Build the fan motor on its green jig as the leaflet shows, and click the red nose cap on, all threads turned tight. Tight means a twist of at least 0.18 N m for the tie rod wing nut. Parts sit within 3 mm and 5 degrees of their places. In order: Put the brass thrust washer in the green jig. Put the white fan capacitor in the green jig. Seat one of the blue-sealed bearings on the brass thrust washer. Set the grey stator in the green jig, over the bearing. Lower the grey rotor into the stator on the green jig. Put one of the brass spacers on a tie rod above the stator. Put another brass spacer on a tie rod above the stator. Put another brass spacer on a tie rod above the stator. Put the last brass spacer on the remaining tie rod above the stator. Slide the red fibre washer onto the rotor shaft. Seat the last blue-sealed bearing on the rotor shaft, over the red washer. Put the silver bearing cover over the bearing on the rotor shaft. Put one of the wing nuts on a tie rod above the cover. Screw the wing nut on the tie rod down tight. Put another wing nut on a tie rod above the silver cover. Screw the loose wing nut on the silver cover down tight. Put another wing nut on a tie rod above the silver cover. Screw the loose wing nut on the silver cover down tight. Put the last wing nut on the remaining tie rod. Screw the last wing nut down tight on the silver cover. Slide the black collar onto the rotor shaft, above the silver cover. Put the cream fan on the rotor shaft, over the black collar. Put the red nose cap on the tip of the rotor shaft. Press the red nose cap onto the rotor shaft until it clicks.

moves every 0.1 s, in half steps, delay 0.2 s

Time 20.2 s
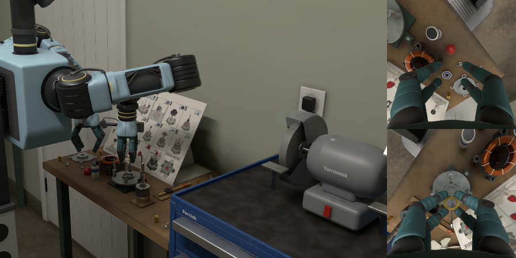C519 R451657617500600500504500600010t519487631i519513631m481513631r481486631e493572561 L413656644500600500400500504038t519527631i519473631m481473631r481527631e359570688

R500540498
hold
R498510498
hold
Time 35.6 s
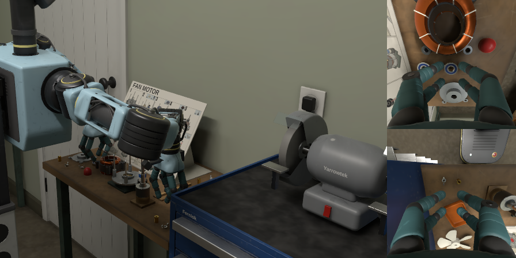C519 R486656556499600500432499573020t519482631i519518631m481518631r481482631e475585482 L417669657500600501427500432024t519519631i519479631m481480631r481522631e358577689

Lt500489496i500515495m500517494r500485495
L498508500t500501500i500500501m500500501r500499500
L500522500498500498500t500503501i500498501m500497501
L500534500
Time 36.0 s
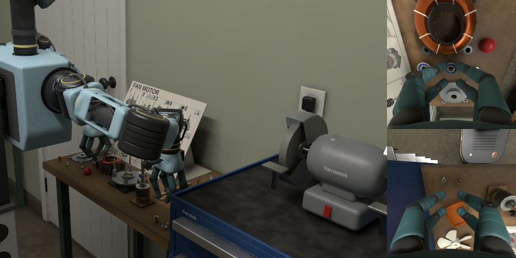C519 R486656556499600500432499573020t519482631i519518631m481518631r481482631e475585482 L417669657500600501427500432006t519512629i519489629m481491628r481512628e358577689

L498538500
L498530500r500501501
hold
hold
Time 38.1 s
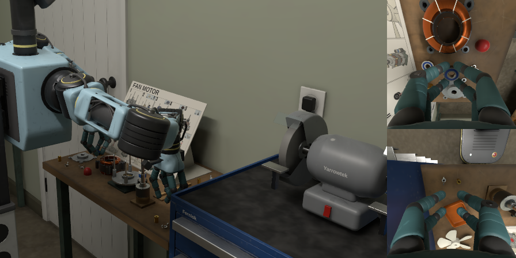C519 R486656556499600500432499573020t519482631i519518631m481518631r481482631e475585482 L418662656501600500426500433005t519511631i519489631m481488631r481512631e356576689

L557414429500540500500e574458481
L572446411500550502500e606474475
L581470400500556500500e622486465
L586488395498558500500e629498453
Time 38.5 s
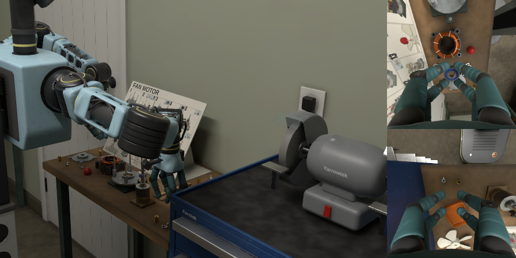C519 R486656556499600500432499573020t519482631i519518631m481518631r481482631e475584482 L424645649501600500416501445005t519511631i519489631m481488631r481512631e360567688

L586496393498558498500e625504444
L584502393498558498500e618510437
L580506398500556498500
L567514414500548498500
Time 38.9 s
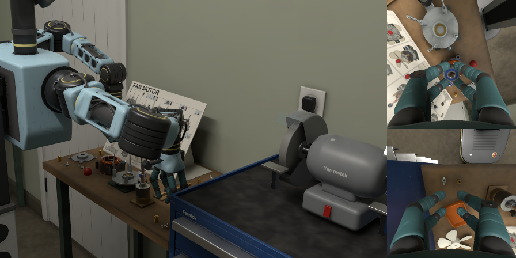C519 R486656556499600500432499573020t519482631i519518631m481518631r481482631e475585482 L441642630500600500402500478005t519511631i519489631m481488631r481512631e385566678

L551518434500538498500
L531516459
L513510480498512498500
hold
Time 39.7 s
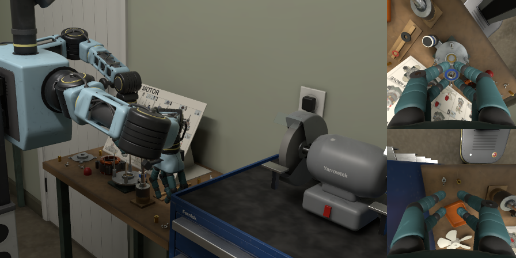C519 R486656556499600500432499573020t519482631i519518631m481518631r481482631e475585482 L451645617500600499400500504005t519511631i519489631m481488631r481512631e399570669

L498534500
L498558502
L498574502e515532490
L498578500
L498576498
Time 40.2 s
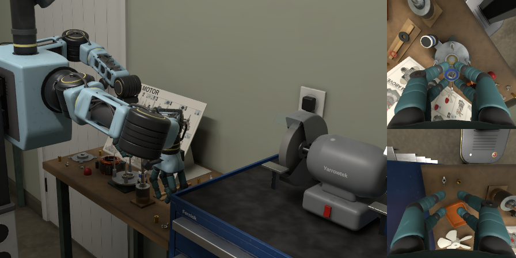C519 R486656556499600500432499573020t519482631i519518631m481518631r481482631e475585482 L451650617500600499400500503005t519511631i519489631m481488631r481512631e399572669

L498564500
L496548501
L496530501
hold
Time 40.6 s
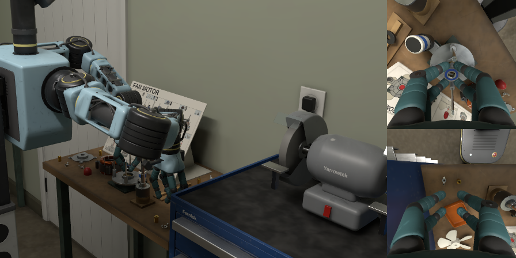C519 R486656556499600500432499573020t519482631i519518631m481518631r481482631e475584482 L451662617500600499400500503005t519511631i519489631m481488631r481512631e401578667

hold
L498504500
hold
hold
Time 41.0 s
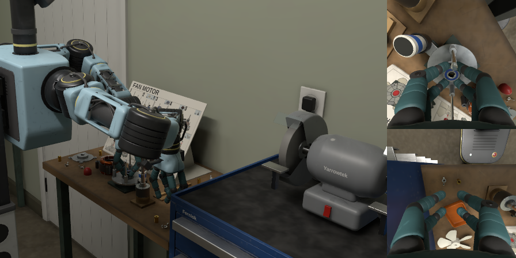C519 R486656556499600500432499573020t519482631i519518631m481518631r481482631e475584482 L451666617500600499400500503005t519511631i519489631m481488631r481512631e402580667

L498500500i500503499m500503499r500497499
L498498500t500499500i500501500m500501500r500499500
L498496500t500501500i500499500m500499500r500501500
L498494500t500503500i500497500m500497500r500503500
L498488500t500506500i500495500m500495500r500505500
L496484501t500507500i500494500m500494500r500506500
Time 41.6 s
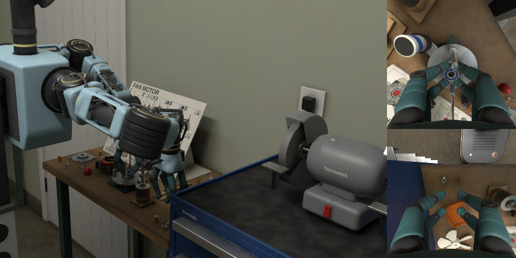C519 R487656556499600500432499573020t519482631i519518631m481518631r481482631e475584482 L451666617500600499400500503007t519511631i519488631m481487631r481513631e402580667

L496482499i500495500r500505500
L498484498m500498500r500502500
Li500499500
L498494500
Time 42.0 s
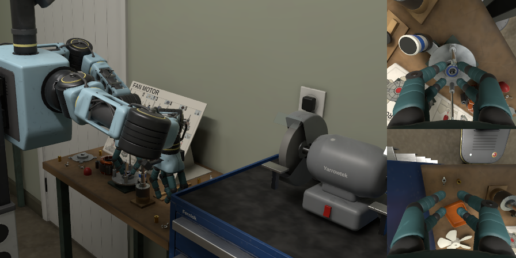C519 R486656556499600500432499573020t519482631i519518631m481518631r481482631e475584482 L451663617500600499400500504020t519518631i519482631m481482631r481519631e401578667

Lt500499500
hold
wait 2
L498498498492500501500t500495500i500505500m500505500r500496500
L497494494482500501500
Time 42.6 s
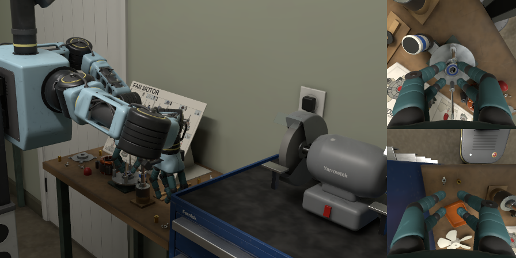C519 R486656556499600500432499573020t519482631i519518631m481518631r481482631e475584482 L451662617500600499400500504019t519518631i519482631m481482631r481518631e401578667

L497492492472500500500t500495500r500496500
L497490492464500499500i500504500m500504500r500495500
L497492490460500502500t500491497i500513495m500513495r500487495
L497492490460500502500t500499500i500502500m500502500r500497500
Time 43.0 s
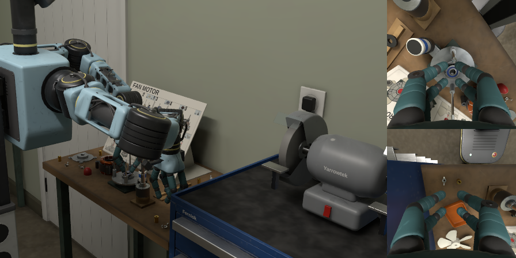C519 R486656556499600500432499573020t519482631i519518631m481518631r481482631e475584482 L451662616500599489400500504010t519513631i519486631m481486631r481515631e399580670

L497498492466500501500t500490496i500515494m500515494r500486494
L497506494476500499500t500503501i500495502m500496502r500504502
L497516496486500500500i500495502
L498524498t500504502e500516498
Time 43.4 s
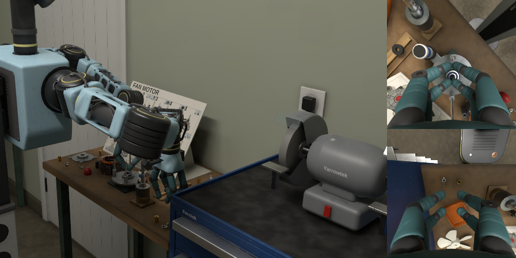C519 R486656556499600500432499573020t519482631i519518631m481518631r481482631e475584482 L451661614499595469400500504000t519507629i519494629m481494629r481507629e393585674

L498528498e503512495
L496532499m500496502e507512493
L496526499
L496522499m500496502r500502502
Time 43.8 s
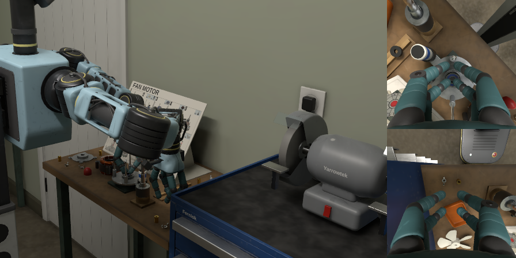C519 R486656556499600500432499573020t519482631i519518631m481518631r481482631e475584482 L451664613499594465400501503006t519511631i519489631m481491630r481510630e392588675

L498508500
L498492500m500495503
L498478500r500503503
L496468501m500495503
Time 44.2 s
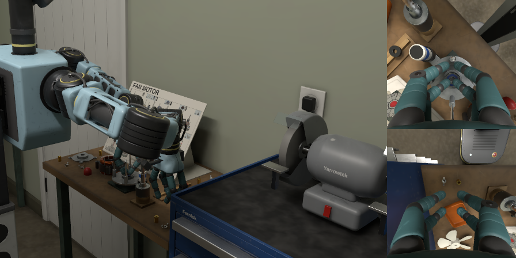C519 R486656555499600500432499573020t519482631i519518631m481518631r481482631e476584482 L451664613499594466400501503006t519511631i519489631m481490630r481510630e393588675

L494470499m500499501r500501501
Lm500501499r500499499
Lm500502499
Lm500502499
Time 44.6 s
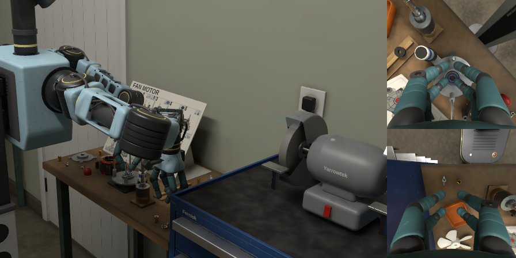C519 R486656556499600500432499573020t519482631i519518631m481518631r481482631e475585482 L451660613499594465400500503007t519511631i519489631m481486633r481513632e392586675

hold
hold
hold
L498498500
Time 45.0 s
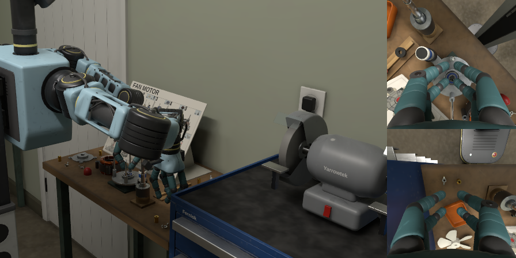C519 R486656556499600500432499573020t519482631i519518631m481518631r481482631e475585482 L451659613499593465400500503007t519511631i519489631m481488632r481511631e392586676

L498496500
L498492500
L498478500
L496460501
L496442499
L496432499e495462507
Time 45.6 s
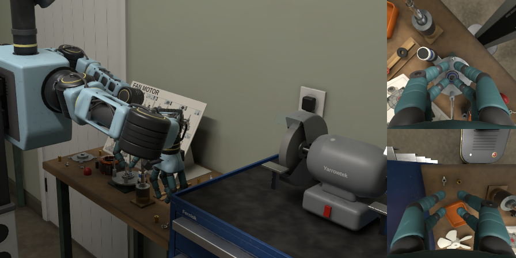C519 R486656556499600500432499573020t519482631i519518631m481518631r481482631e475585482 L451657613499593465400500503007t519511631i519489631m481488631r481511631e392585676

L498434500
L498444500
L498464500
hold
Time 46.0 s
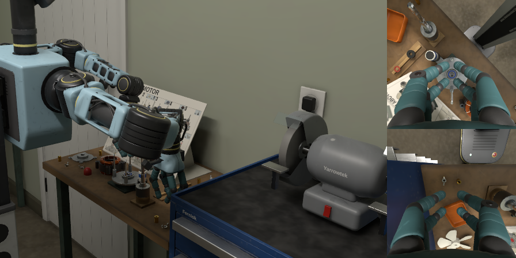C519 R486656556499600500432499573020t519482631i519518631m481518631r481482631e475585482 L451647613499594465400501503007t519511631i519489631m481488631r481511631e391580677

hold
hold
hold
L483490523508518499500t500506500i500495500m500495500r500506500
L467482549518538497500t500517500i500483500m500483500r500518500
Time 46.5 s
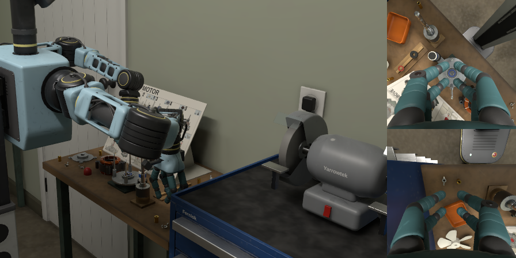C519 R486656556499600500432499573020t519482631i519518631m481518631r481482631e475584482 L451644613499594465400500503007t519511631i519489631m481488631r481511631e391578677

L447480580527560494500t500529500i500471500m500472500r500529500
L432486603535574489500t500536500i500463500m500464500r500536500e449462527
L423506614538582484500t500527499m500471499r500528499
L425528614536584483500m500482499r500518499
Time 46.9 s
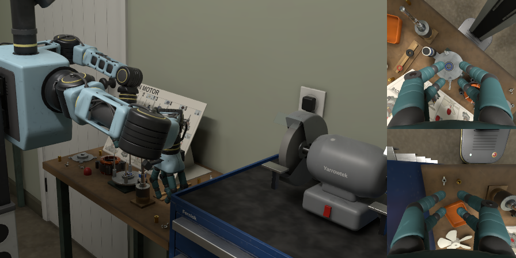C519 R487656556499600500432499573020t519482631i519518631m481518631r481482631e475584482 L447642620495596472402501520034t519526632i519476632m481475632r481525631e388576678

L435562594530572486500
L452590571522554487500
L468598545515534492500
L481588525509520495500e493532505
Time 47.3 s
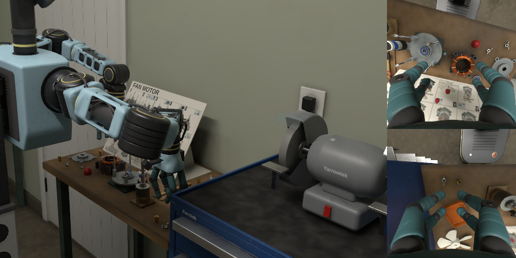C519 R486656556499600500432499573020t519482631i519518631m481518631r481482631e475585482 L436646638497600493420502560088t519553631i519448631m481448631r481552631e377573684

L489556510e504516499
L494528503e504506499
hold
hold
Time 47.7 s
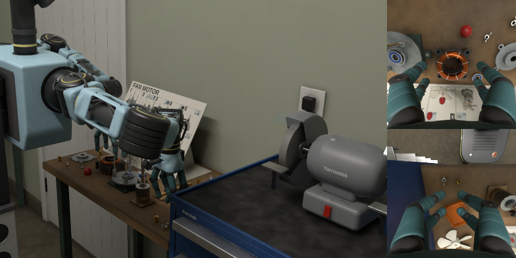C519 R486656556499600500432499573020t519482631i519518631m481518631r481482631e475584482 L432660644501600500431500572089t519553631i519448631m481448631r481553631e374578685

hold
hold
L496522501
L496544499498500500500
L496554499
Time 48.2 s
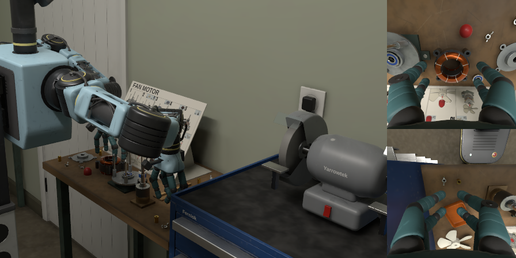C519 R486656556499600500432499573020t519482631i519518631m481518631r481482631e475584482 L432661644501600500431500573089t519553631i519447631m481448631r481553631e374578685

L496550499
L496532499500500500500
hold
hold
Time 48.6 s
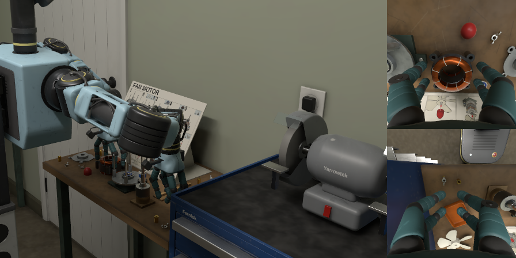C519 R486656556499600500432499573020t519482631i519518631m481518631r481482631e475584482 L432668644500600500431500573089t519553631i519447631m481447631r481553631e375582685

hold
L498500500
hold
Lt500487500i500511500m500511500r500487500
hold
Lt500488500i500511500m500511500r500488500
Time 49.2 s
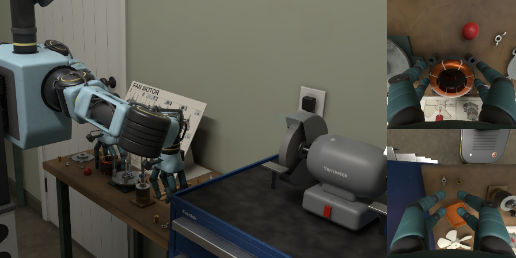C519 R486656556499600500432499573020t519482631i519518631m481518631r481482631e475584482 L432671643500600500431500572089t519553631i519447631m481447631r481553631e376584685

Lt500493500i500511500m500511500r500488500
Lt500499500i500500499m500500499r500499500
Lt500487499i500519498m500519498r500480498
Lt500474495i500538491m500538491r500461491
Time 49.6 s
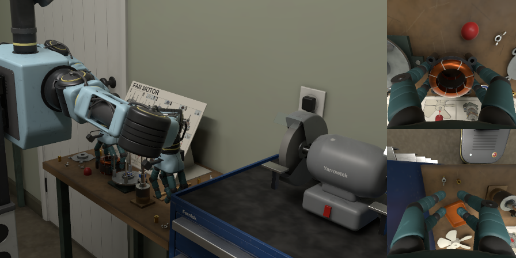C519 R486656556499600500432499573020t519482631i519518631m481518631r481482631e475584482 L432671644500600500431500572067t519541631i519458631m481457631r481542631e376584685

Lt500465491i500551483m500551483r500448482
L498484498i500549483
L500460498i500549483
L503424493m500550483
L507392489r500451482e496446501
L511368478
L518360469
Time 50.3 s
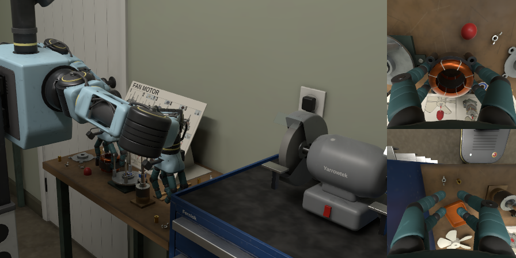C519 R487656556499600500432499573020t519482631i519518631m481518631r481482631e475584482 L432666643500600500431500572064t520539630i519459631m481458631r481541631e375582685

L532372453
L547400431
L562434410e588474451
L570466397500502500500e602488437
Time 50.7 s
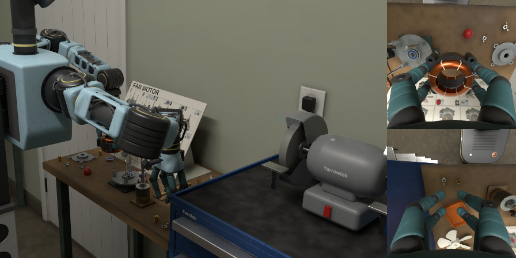C519 R486656556499600500432499573020t519482631i519518631m481518631r481482631e475584482 L435646639500600500431500572064t520539630i519459631m481458631r481541631e376572684

L567490402e599500431
L555508417e577508443
L536512442e554510456
L518508467e529508476
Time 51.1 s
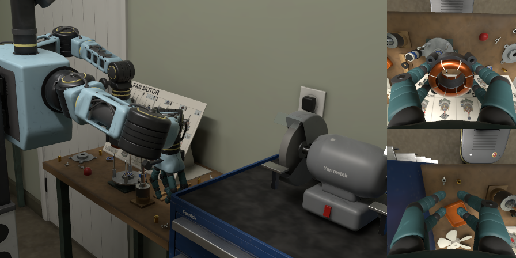C519 R487656556499600500432499573020t519482631i519518631m481518631r481482631e475585482 L446639624499600500431499573064t520539630i519459631m481458631r481541631e391569675

Le511502490
hold
hold
L498494500
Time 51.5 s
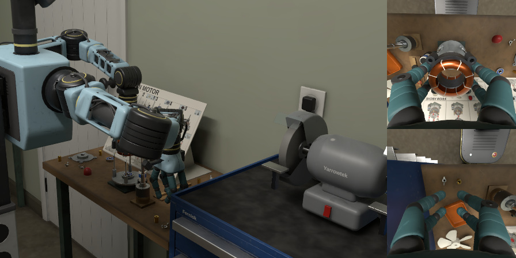C519 R487656556499600500432499573020t519482631i519518631m481518631r481482631e475584482 L451641617499600500432500573064t520539630i519459631m481458631r481541631e398571670

L498496500
L496508501500502498500
L496522501
L494528499
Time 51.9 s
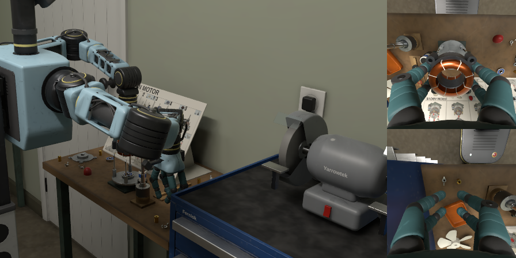C519 R487656556499600500432499573020t519482631i519518631m481518631r481482631e475584482 L451642617500600500432500573064t520539630i519459631m481458631r481541631e398571670

L496530499500502500500
L496538499
L496548499t498468492i501549483m501550483r501451482
L498554500i501549483m501549483r501451482
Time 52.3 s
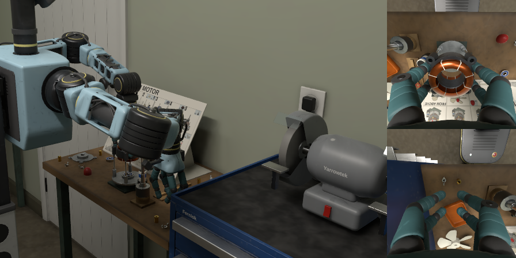C519 R486656556499600500432499573020t519482631i519518631m481518631r481482631e475584482 L451647617500600500433500574064t520539630i519459631m481459631r481541631e398573670

L498550500i501549483m501549483r501451482e509526493
L498542500i501549483m501549483r501451482e505518495
L498534498i501549483m501549483r501451482e505516495
L498520498i501549483m501549483r501451482e504512497
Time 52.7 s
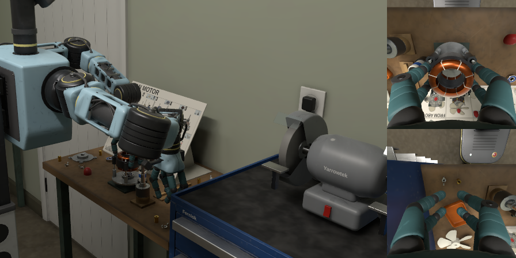C519 R486656556499600500432499573020t519482631i519518631m481518631r481482631e475584482 L451656617500600500433500574064t520539630i519459631m481458631r481541631e399578669

Li501549483m501549483r501451482e502504498
Li502549483m502549483r501451482
Li502549483m502550483r502451482
Li502549483m502549483r502451482
